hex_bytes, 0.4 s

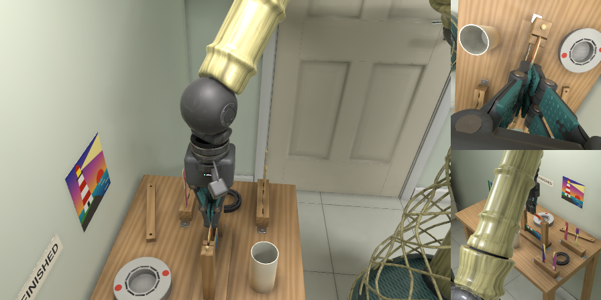R -23 497 467, 0 100 0, -100 0 10, 1. Base. Camera 691, 0 60 80, 100 0 0

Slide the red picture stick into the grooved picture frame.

8057FB9AD800800800FFF800800800
